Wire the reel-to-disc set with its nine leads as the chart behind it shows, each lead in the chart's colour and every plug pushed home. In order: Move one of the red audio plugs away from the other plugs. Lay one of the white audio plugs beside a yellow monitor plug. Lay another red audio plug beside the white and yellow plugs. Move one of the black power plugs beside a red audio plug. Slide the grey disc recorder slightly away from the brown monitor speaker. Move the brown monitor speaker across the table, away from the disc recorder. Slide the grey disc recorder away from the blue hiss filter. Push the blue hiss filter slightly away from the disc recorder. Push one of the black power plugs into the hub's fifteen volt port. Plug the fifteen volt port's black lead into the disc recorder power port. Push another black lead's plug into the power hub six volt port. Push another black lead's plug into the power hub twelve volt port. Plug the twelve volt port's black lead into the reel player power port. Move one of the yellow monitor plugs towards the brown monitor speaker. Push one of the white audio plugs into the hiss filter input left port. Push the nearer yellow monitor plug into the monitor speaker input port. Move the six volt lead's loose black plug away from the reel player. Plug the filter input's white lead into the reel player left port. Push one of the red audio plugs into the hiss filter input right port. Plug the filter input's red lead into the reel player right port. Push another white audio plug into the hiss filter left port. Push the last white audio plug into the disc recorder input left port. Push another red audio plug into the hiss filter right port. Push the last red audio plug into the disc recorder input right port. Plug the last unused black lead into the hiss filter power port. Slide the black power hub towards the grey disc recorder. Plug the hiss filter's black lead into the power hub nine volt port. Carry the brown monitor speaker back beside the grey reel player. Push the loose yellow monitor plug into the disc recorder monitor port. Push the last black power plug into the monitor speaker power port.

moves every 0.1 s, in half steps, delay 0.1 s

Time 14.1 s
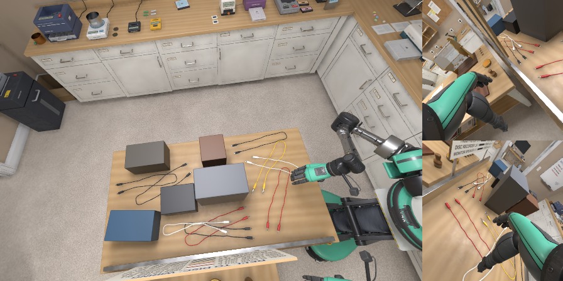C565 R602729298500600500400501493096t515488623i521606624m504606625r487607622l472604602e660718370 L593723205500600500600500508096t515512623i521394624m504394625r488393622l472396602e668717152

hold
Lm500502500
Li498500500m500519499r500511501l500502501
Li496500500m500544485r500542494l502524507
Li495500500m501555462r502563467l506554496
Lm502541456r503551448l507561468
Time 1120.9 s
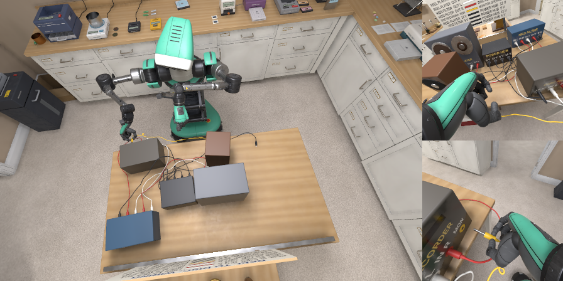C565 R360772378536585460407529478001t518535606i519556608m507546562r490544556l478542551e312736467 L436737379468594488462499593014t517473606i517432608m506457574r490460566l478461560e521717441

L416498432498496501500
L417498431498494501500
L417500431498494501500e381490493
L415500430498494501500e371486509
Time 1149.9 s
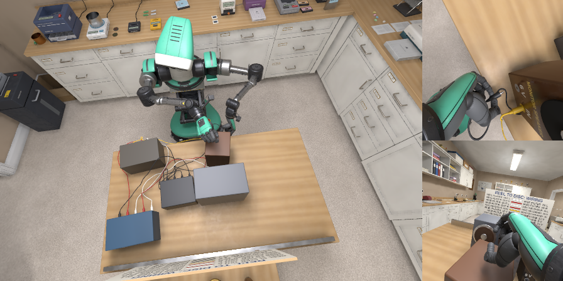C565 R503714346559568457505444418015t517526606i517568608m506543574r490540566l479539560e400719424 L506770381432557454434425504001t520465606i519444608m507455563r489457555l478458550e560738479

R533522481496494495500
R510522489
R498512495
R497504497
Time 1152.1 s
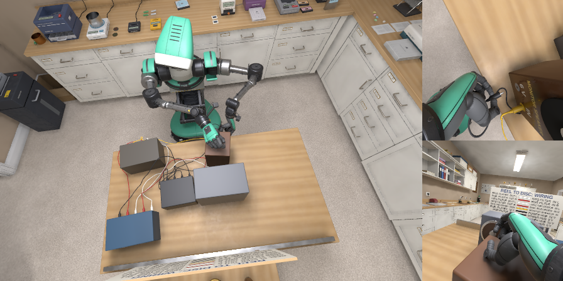C565 R507723344562566458506443418010t520531605i517568608m506543574r490540566l479539560e403724423 L506770381432557453434425504001t519465606i519444608m507455563r489457555l478458550e560738479

Rt494491502
R505518496t494490503 L502500495502502499500
R505520496496500500500t493490503 L501500488506508499500
Rt493489502 L504500479511514500500
Rt492488502 L503502468515522500500
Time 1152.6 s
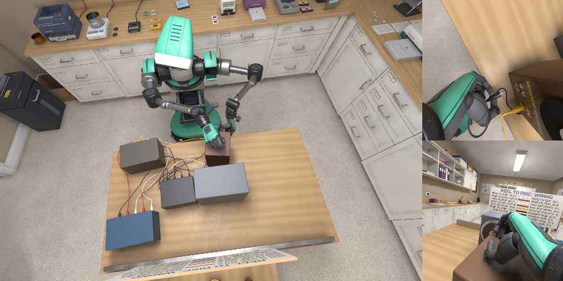C565 R507722344562566458506443418010t519530606i517568608m506543574r490540566l479539560e402724423 L506770381431558456434425504001t519465606i519444608m507455563r489457555l478458550e560738478

Rt492487502 L504502465515524500500
Rt492486501 L503502472513518499500
Rt491486501 L504500483508510499500
R507520495t491485501 Lt500487493i503514490
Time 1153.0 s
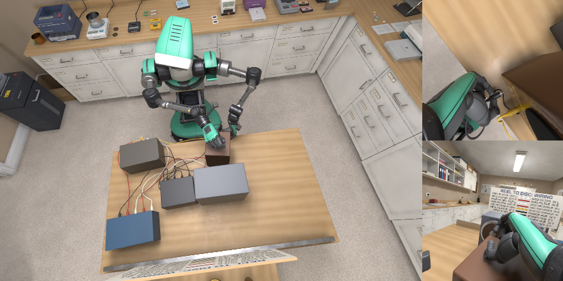C565 R507722344563566458506443418011t520530605i517568608m506543574r490540566l479539560e402724423 L506770376426562473435424506001t519465606i519444608m507455563r489457555l478458550e556737469

L501500497
R505520496t493487501
Rt494489500
R503518497t495489500
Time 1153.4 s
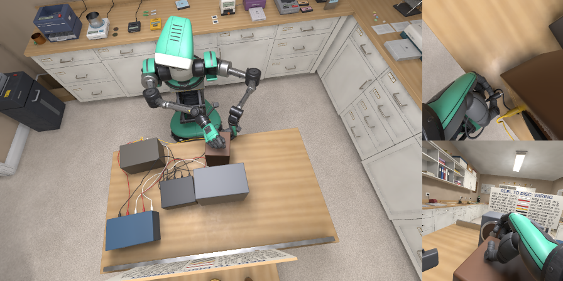C565 R508722344562566458506443418011t518530604i517568608m506543574r490540566l479539560e403724423 L506770375426562475435425506001t519465606i519444608m507455563r489457555l478458550e555736468

hold
Rt496488501
hold
Rt496489501
Rt497489501
R505518498 L501502497
Rt498489501 L500502496
R505518498
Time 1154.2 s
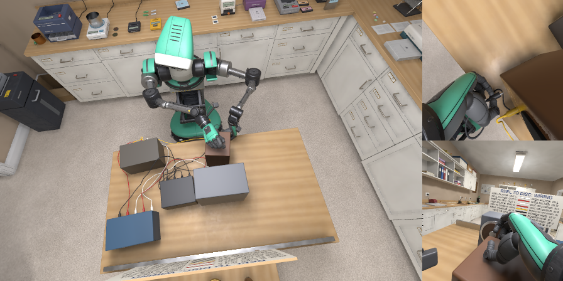C565 R507722344562566458506442418011t519529604i517568608m506543574r490540566l479539560e403724423 L506770375426562475435425506001t519465606i519444608m507455563r489457555l478458550e555736468

R505520498t498489501
Rt498489501
Rt498489501
Rt498488501
Rt498488501
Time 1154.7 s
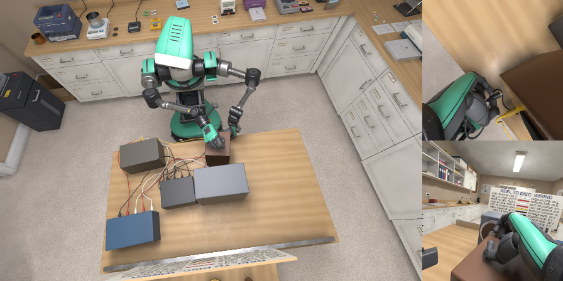C565 R507722343562566458506442418012t521529604i517568608m506543574r490540566l479539560e402724423 L506770375426562475435425506001t519465606i519444608m507455563r489457555l478458550e555736467

Rt498488501
R509520500
hold
Rt498488501
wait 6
L503500497t499487493i503515490
L502500490498498501500
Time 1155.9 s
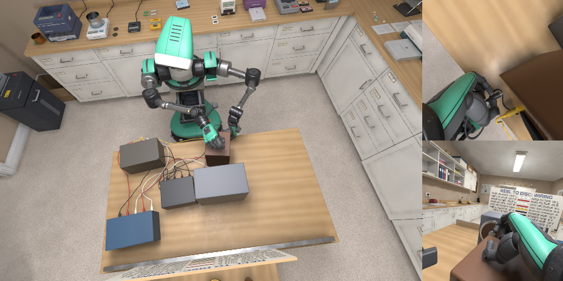C565 R507723343562566458506443418011t522529604i517568608m506543574r490540566l479539560e402724423 L506770375426562475435425506001t519465606i519444608m507455563r489457555l478458550e555736467

L503502488
L501502488e497490497
L502502490t500489494i502513491e496490495
Rt498488501 L500500491t500489495e498498495
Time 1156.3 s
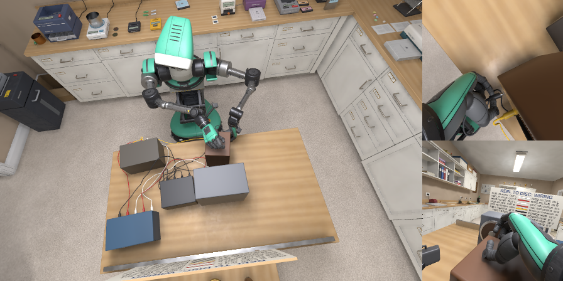C565 R507723343562566458506443418012t522529604i517568608m506543574r490540566l479539560e402724423 L506770373426562473435425506001t517466606i519444608m507455563r489457555l478458550e555736467

L500502491
R511520500 L502500490t501489495
L502498490
L500500491498500501500t502487493i502515489
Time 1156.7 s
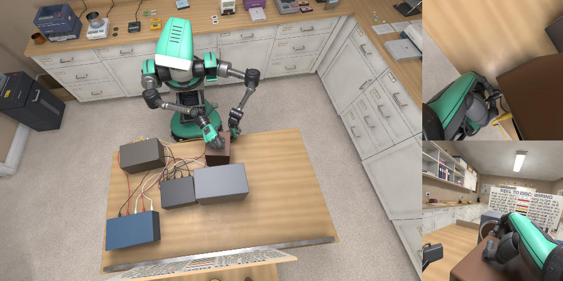C565 R507723343562566458506443418011t522529604i517568608m506543574r490540566l479539560e402725422 L507771371426562474435425506001t516466606i519444608m507455563r489457555l478458550e554736465

L499500494t503484491i503517487
L500500500500500500500t503481489i504520485
hold
hold
